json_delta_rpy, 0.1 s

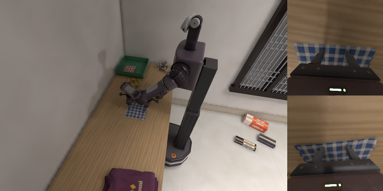R 328 64 22, 21 3 -98, -14 99 0, 70. L 479 89 20, 0 0 -100, 14 -99 0, 70. Base. Camera 38 981 1145, 23 -67 -70, -94 -34 2

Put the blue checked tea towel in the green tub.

{"left": {"position": {"x": -0.5, "y": 0.3, "z": -0.8}}}
